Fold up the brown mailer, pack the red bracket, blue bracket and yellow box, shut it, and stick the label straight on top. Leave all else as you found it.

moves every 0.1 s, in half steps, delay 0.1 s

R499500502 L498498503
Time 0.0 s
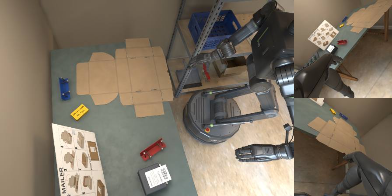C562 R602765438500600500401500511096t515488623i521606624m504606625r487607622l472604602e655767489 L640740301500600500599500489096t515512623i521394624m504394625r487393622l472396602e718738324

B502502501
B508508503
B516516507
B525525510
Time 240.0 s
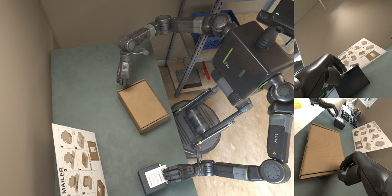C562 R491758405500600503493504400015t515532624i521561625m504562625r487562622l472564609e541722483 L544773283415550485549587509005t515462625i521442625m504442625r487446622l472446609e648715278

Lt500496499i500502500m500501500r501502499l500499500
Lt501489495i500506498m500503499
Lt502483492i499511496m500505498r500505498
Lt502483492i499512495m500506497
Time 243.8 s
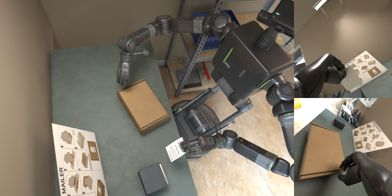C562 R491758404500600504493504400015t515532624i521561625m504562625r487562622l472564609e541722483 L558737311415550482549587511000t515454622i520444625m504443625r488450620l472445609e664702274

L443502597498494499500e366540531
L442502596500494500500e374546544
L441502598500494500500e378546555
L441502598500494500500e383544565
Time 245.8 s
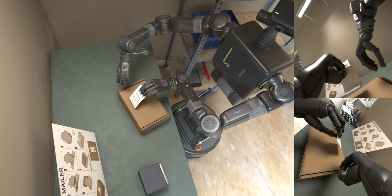C562 R491758404500600503493503400015t515532624i521561625m504562625r487562622l472564609e541721483 L513745383419550470547587518000t515454622i521444625m504444625r488449620l472446609e594729330

L504496498
hold
hold
hold
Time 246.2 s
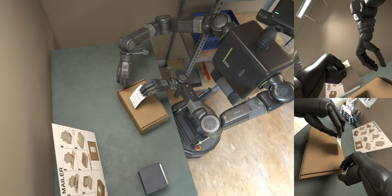C562 R491758405501600503493503400015t515532624i521561625m504562625r487562622l472564609e541721483 L513745383419550470547586518000t515454622i521444625m504444625r488449620l472446609e594729329

hold
L503514500e508520506
L504530498e520540510
L507542500e528552513
L509538502e531548515
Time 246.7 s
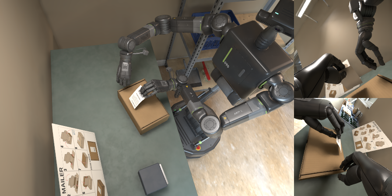C562 R491758405501600503493503400015t515532624i521561625m504562625r487562622l472564609e541722483 L513748383419550470547586518000t515454622i521444625m504444625r488449620l472446609e596733330

L515538506t500489496i499512495r500499500e531548518
R504498498 L520536507e533548519
R509502492 L522532511501500496500e531544518
R513502485 L520526510503500490500e531538515
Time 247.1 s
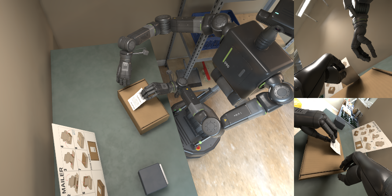C562 R491758405501600503493503400015t515532624i521561625m504562625r487562622l472564609e541722483 L515756384419550470547586518000t515454623i521444625m504444625r488448620l472446609e602742333

R517504480 L520524510506500485500
R519504481 L518524509509500482500
R519506481 L517526507508500479500
R516504482 L515524506508500479500
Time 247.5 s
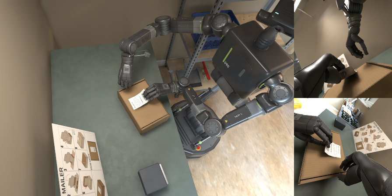C562 R494759401500600503493503400015t515532624i521561625m504562625r487562622l472564609e541723482 L518762386424558472555581521000t515454623i521444625m504444625r488448620l472446609e607748335

R511502488 L511516505506500485500
R506498495
hold
hold
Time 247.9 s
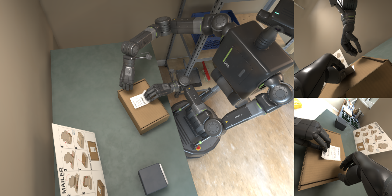C562 R496760399501600503493504400015t515532624i521561625m504562625r487562622l472564609e541723481 L520766387431567474563574524000t515454623i521444625m504444625r488448620l472446609e608749336

hold
hold
R504496498
hold
R504496498
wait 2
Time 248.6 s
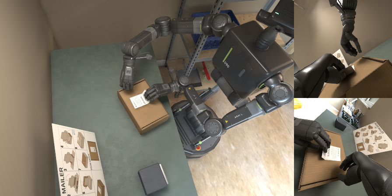C562 R496760399501600503493503400015t515532624i521561625m504562625r487562622l472564609e541723481 L520765387431567474563574524000t515454623i521444625m504444625r488448620l472446609e608749336

L502496504500496500500
L500494507500490500500
L499492512500488500500
L499494512500488500500
L500498510500488500500
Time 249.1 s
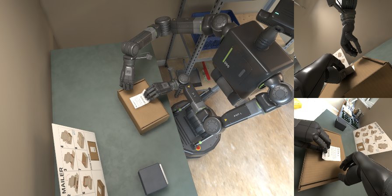C562 R496760399500600503493503400015t515532624i521561625m504562625r487562622l472564609e541723481 L520765388432567471562574527000t515454623i521444625m504444625r488448620l472446609e607749339

L500502510499490502500
L501502506499492502500
hold
hold
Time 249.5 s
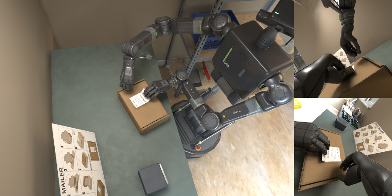C562 R496760399501600503493503400015t515532624i521561625m504562625r487562622l472564609e541723481 L519765390434567466559574530000t515454623i521444625m504444625r488448620l472446609e606750345

R517498473
R532502449
R545504432
R543506435
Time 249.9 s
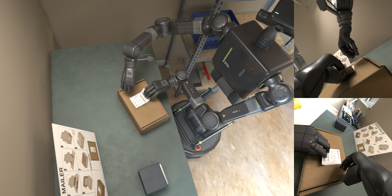C562 R497760397501600503493503400015t515532624i521561625m504562625r487562622l472564609e541724479 L519765390434567465559574531000t515454623i521444625m504444625r488448620l472446609e606750345

R538520441
R530532452
R520536473
R509526487
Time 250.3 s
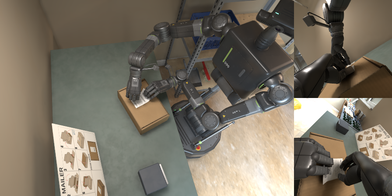C562 R505764384501600504493504400015t515532624i521561625m504562625r487562622l472564609e541728473 L519765390434567465559574531000t515454623i521444625m504444625r488448620l472446609e606750345

R504520498
R503516500
R503510500i500500501
Ri500501501m500500501
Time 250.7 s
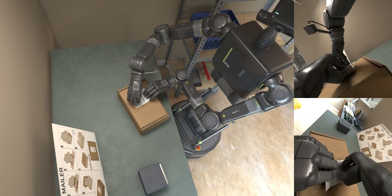C562 R506768382500600503493503400014t515532624i521560624m504561625r487562622l472564609e542730472 L519765390434567465559574531000t515455623i521444625m504444624r488448620l472446609e606749345

hold
Ri500502501
hold
Rt500501500
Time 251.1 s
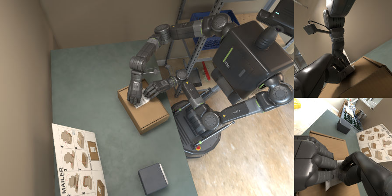C562 R506768382500600503493503400014t515532624i521560625m504561625r487562622l472564609e542730471 L520765390434567465559574531000t515455623i521444625m504445624r488447620l472446609e606750345

Ri500503501
Rm499501500 Lt500494497i500507497m500502499
Ri500504501 L501496498t501500500i500501500m500501500
Rt501502500 L503494500t500501500i500499500m500499500r500499500l500499500
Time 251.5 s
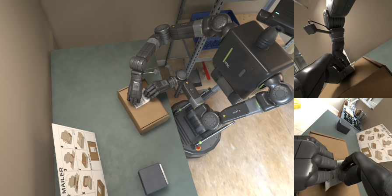C562 R506768382500600503493503400014t515532625i521560625m504561625r487562622l472564609e542730471 L520765390434567465559575531000t515455623i521444625m504445624r488447620l472446609e606750345

Lt500501500i500498500m500498500r500498500l500498500
L504494498t500501500i500497500m500497500r500497500l500497500
Ri501504500m501500500 L504494498t500502499i500497500m500496500r500496500l500496500
L509494502501500498500t500508500i500495500m500495500r500493501l499491500
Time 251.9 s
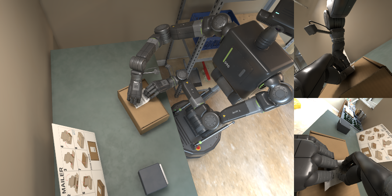C562 R506768382500600503493503400014t515532625i521560625m503562625r487562622l472564609e542730472 L520765390434567466559575531001t515459624i521442625m504443624r488446620l472444609e606750345

L519492511t499510500i500497500m500497501
Rt500501499 L530490520502500497500t499509500m500498501r499496501l500494500
Ri499500500 L537488527t499506500r499498501l501498500e502504511
Ri499501501 L537490527502500497500
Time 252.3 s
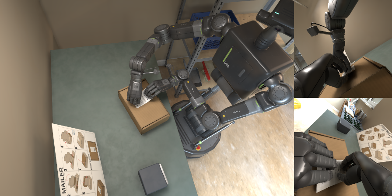C562 R506768382501600503493503400013t516533624i522562625m504561625r487562622l472564609e541730471 L522764392435568466560574531016t515469624i521438625m504438625r488439621l472436609e607750346

Rt499499500 L535492526r500499500
Ri500505501 L529494521502500497500
Rt500504499i500502500m499500500
Rt500507498i500499500m500499500 Lt500499500
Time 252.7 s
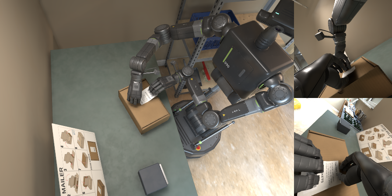C562 R506768382500600503493503400012t515533624i521560625m504561625r487562622l472564609e542730472 L527763396436569466561573532019t515472624i521438625m504438625r487438622l473435609e607751348

Rt500507498i500499500
Ri500499500 Lt500498500
Rt500493502i500502501m500502501
Ri500503502m500503502 Lt500498500
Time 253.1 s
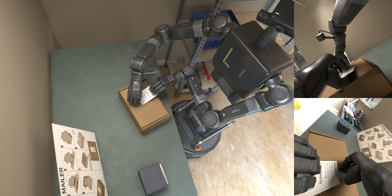C562 R506768382500600503493503400004t516540622i521559624m504559624r487562622l472564609e542730471 L529763397436569467561572533018t515471624i521438625m504438625r487437621l473435609e608751348

Ri500504502
Rm499504502 L501500498
Ri500504501 Lt501499500
hold
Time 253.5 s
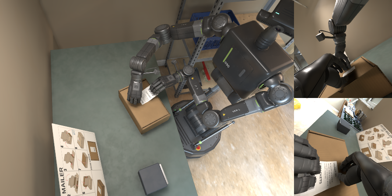C562 R507768382500600503493503400012t515533624i521559625m504560625r487562622l472564609e542730472 L529763397436569467561572533016t515469624i521438625m504438625r487437621l473435609e608751348

Ri501505501m500504501
Rt499499501
Ri501505502m500504502 Lt500498500i500502500m500503500r500503500l500503500
L497502498t500496500i500504500m500505500r500505500l500505500
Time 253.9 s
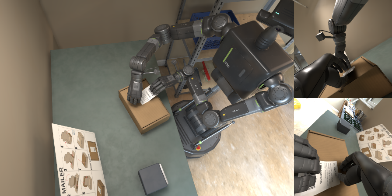C562 R506768382500600503493503400013t516533624i521560625m504561625r487562622l472564609e542730472 L529763397436569467561572533016t515469624i521438625m504438625r487437621l473435609e608751348

Ri500505502 L494506495t500496500i500505500m500505500l500505500
Lt500496500i500505500m500505500r500505500l500506500
Lt501496500i500505500m500502500r500505500l500506500
Ri500506501 Lt501501500i500505500m500499500r500505500l500506500
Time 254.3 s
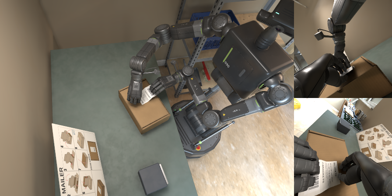C562 R506768382500600503493503400014t515532625i521560626m504561625r487562622l472564609e542730472 L528764397436569467561572532007t514465624i521443625m504444625r487443622l472441609e608751348

Rt500500499 Lt501500500i500504500m500501500r500505500l500504500
Lt501493498i500503498m500503499r500504500l500503500
Ri500506501 Lt501484495i500506497m500505498
Lt502480492i499508496m500505498
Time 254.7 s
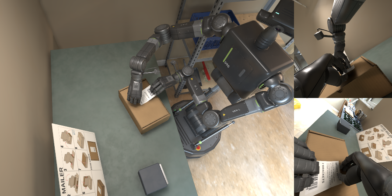C562 R506768382500600503493503400014t515532624i521561625m504561625r487562622l472564609e542730472 L528764397436569467561572533001t515463624i521448625m504445625r487449622l472447610e608751348

Ri500506501m500504501 Lt502484494i499510496m501504498
Li499511495m501506498r500501500l500501500
hold
Li499512495r500501500l500501500
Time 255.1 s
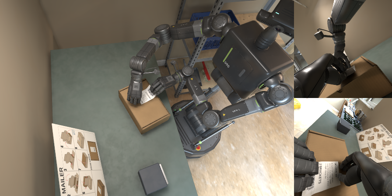C562 R506768382500600503493503400015t515532624i521561625m504562625r487562622l472564609e542730472 L528764396436569467561572533000t516458623i521447625m504447625r487450622l472448610e608751348

R499496502m500503502 L500492497496502505500m500506497r500501500
R494474505 L496482495492502514500e507506500
R484460518 L492470491489502522500e507506500
R477458535i500498500m500499500 L489464492488500526500
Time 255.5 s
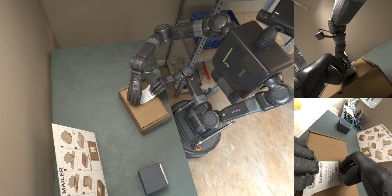C562 R506767383501600503493503400018t515532624i521566626m504564626r487562622l472564609e541729472 L527762396433566466559575530000t516458623i521448625m504447625r487451622l472449610e608752348

R477474552i500495499m500497498 L489458492488500523500
R475480558 L487456491490500520500
R475484558m500498499 L485454489493500512500
R475484558 L485452489497500508500
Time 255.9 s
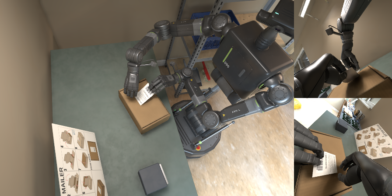C562 R501761391500600503493503400015t515532624i521562625m504562625r487562622l472564609e541726477 L524755394425553461547585524000t516458623i521448625m504447625r487452622l472449610e607751347

R480486545 L485454487
R491492523 L480460480
R501496506500498500500 L476472472e484482481
R503498500 L469488468
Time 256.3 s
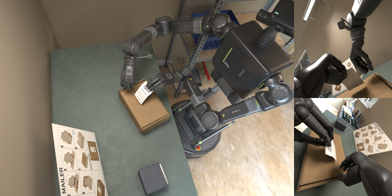C562 R497759400500600503493503400014t515532624i521562625m504561625r487562622l472564609e542724482 L521746392423550460544587523000t516458623i521448625m504447625r487452622l472449610e605748345

L474510471
L483532483
L498542496
L508542503
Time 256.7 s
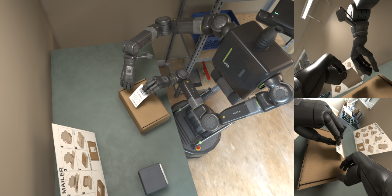C562 R496759400500600503494503400014t515532624i521562625m504561625r487562622l472564609e542724482 L515748387423550460544587523000t516458623i521448625m504447625r487452622l472449610e604747342

L515536506502500497500
L518532509503500492500
L518532509507500488500e508508509
L518532509510500483500e507508508
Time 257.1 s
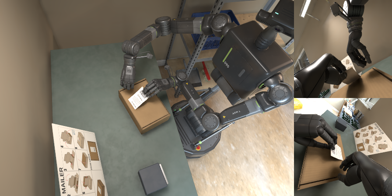C562 R497759400500600503494503400014t515532624i521562625m504561625r487562622l472564609e542724482 L517756388424552461546585524000t516458623i521448625m504447625r487452622l472449610e606749344

L517530507511500478500t501485494m500507496e502504504
L517532507512500477500e502502504
L512524507510500480500e500500503
L508512503
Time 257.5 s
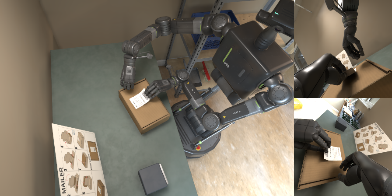C562 R497759400501600503494503400014t515532624i521562625m504561625r487562622l472564609e542724482 L520763390432564465557577529000t515458623i521448625m503448624r487452622l472449610e607750344

hold
Lm501506497r501503498
hold
hold
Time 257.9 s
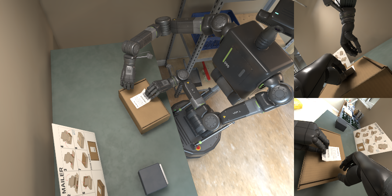C562 R497759400500600503494503400014t515532624i521562625m504561625r487562622l472564609e542724482 L521765390435568466561573531000t515458623i521448625m504448624r488452621l472449610e607751345

hold
L504498498
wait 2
R517500473 L505498496500502500500
R533504448
R546506427 L506496495500504500500
R544508430 L506496495500504500500
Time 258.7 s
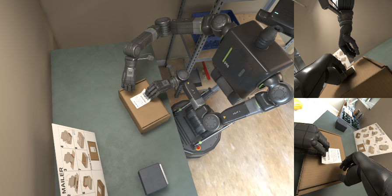C562 R499760396501600503494503400014t515532624i521562625m504561625r487562622l472564609e541725480 L521765390435568467561573530000t516458623i521448625m504448624r488452621l472449610e607751344

R540520435 L506496495500504500500
R532534449e500516473 L505498496500504500500r500501500
R520536470 L502498497
R509528487500502500500
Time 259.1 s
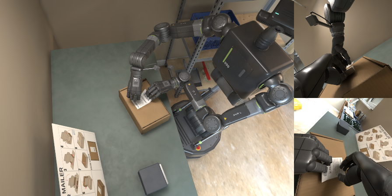C562 R507764383500600503494503400014t515532624i521562625m504561625r487562622l472564609e541728473 L522764389434568469562573529000t516458623i521448625m504448624r488453621l472449610e608751342

R504520498
R503518500
R502514501
hold
